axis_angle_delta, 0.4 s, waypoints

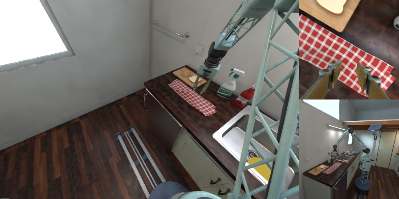R 824 64 273, 2 1 -100, -27 -96 -1, 46. Base. Head 19 48. Camera 54 236 907, 63 21 -75, 32 -95 0

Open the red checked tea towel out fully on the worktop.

position: -9.0 -13.7 -2.3; rotation: -0.07 0.07 1.00 14.4
base: 0.0 0.0 0.0
